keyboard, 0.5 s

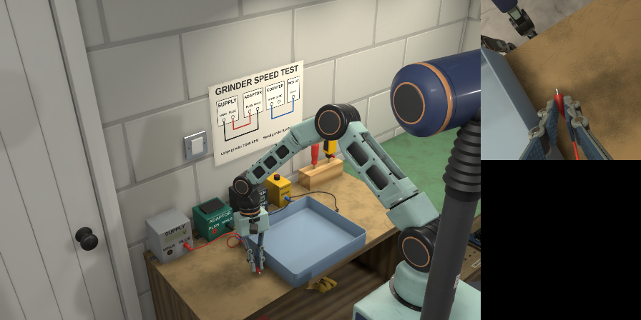R 5 1011 1124, 7 98 -18, -94 0 -35, 12. Base. Camera 1045, -2 49 87, 100 5 0

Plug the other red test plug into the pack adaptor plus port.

> a18 r57 s11 e29 x12
